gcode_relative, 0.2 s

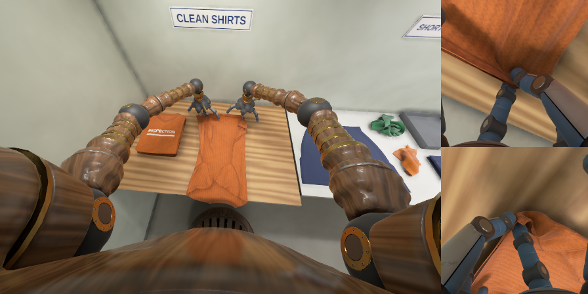R 870 -95 850, 14 2 -99, -96 23 -13, 0, tips 0 -11 182, 116 0 177, 1 7 183, -116 0 176. L 866 197 850, 14 -5 -99, -96 23 -15, 0, tips 0 6 181, 116 0 177, -3 -10 183, -127 0 172. Base. Head 5 60. Camera 106 6 1698, 49 4 -87, 9 -100 0

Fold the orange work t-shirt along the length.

T1 G91 G1 X-10.8 Y-0.2 Z-0.9
T2 G91 G1 X-9.8 Y-0.1 Z0.4
M100 (base) 11.0 0.0 0.0
